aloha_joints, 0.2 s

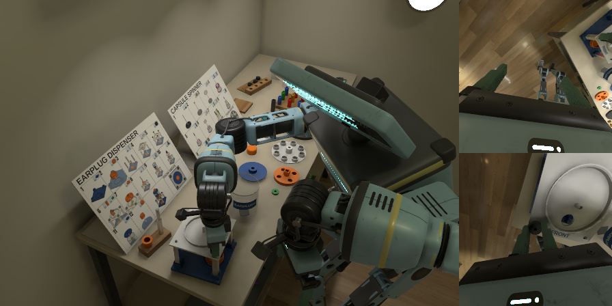R joints 112 4 -80 77 -96 98 77, 512 41 158, -1 1 -100, -6 -100 -1, 24. L joints 10 134 36 113 134 -84 41, 398 291 356, 0 -1 -100, 0 -100 1, 110. Torso joints 412. Base. Camera 633 701 1048, -18 -75 -63, -97 23 1
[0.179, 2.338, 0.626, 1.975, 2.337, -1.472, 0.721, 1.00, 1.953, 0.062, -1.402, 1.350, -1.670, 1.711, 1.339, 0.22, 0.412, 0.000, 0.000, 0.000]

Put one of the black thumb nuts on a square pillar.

[0.179, 2.338, 0.626, 1.974, 2.337, -1.472, 0.721, 1.00, 1.943, 0.063, -1.390, 1.357, -1.684, 1.717, 1.785, 0.14, 0.412, 0.000, 0.000, 0.000]
